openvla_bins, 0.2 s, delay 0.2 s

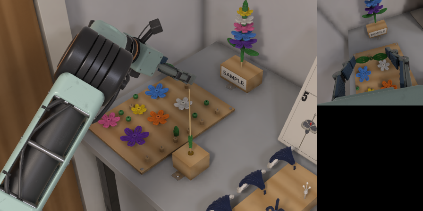R 42 -92 1330, 59 17 79, 65 48 -59, 94. Base. Camera 919, -6 -75 -66

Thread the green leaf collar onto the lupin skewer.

117 134 91 118 115 138 174 128 128 128
